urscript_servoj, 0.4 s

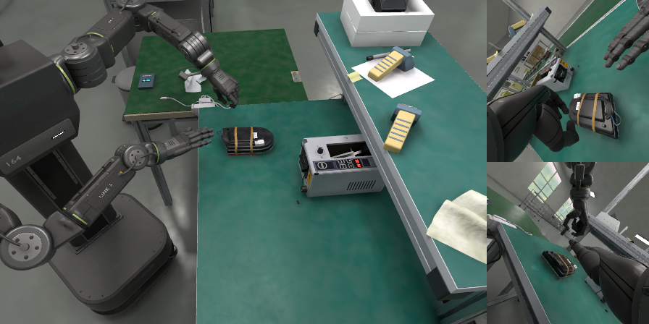R joints 57 -6 -87 96 26 -38 35, 335 310 73, 11 47 -88, 19 85 48, 24, tips 47 87 63, 22 118 84, 3 128 86, -15 122 82, -33 104 71. L joints 89 123 -92 131 72 -48 11, 330 491 135, 8 15 -99, -100 0 -8, 6, tips 14 -26 90, 15 -53 92, 6 -36 62, -8 -33 56, -18 -33 50. Torso joints 607. Camera 875 -66 785, -42 48 -77, 76 65 -2
servoj([0.9972, -0.0988, -1.5209, 1.6696, 0.4553, -0.6696, 0.6035]) # right
rq_move(180) # right
set_thumb([0.047, 0.087, 0.063]) # right
set_index([0.022, 0.118, 0.084]) # right
set_middle([0.003, 0.128, 0.086]) # right
set_ring([-0.015, 0.122, 0.082]) # right
set_little([-0.033, 0.104, 0.071]) # right
servoj([1.5589, 2.1529, -1.6109, 2.2798, 1.2627, -0.8291, 0.1938]) # left
rq_move(235) # left
set_thumb([0.014, -0.026, 0.090]) # left
set_index([0.015, -0.053, 0.092]) # left
set_middle([0.006, -0.036, 0.062]) # left
set_ring([-0.008, -0.033, 0.056]) # left
set_little([-0.018, -0.033, 0.050]) # left
set_torso([0.607])

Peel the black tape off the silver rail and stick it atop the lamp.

servoj([0.9845, -0.0209, -1.5096, 1.8119, 0.4385, -0.7332, 0.6227]) # right
rq_move(181) # right
set_index([0.022, 0.121, 0.081]) # right
servoj([1.5604, 2.2732, -1.5772, 2.3546, 1.2667, -0.8003, 0.1409]) # left
rq_move(236) # left
set_index([0.014, -0.053, 0.093]) # left
set_middle([0.006, -0.036, 0.063]) # left
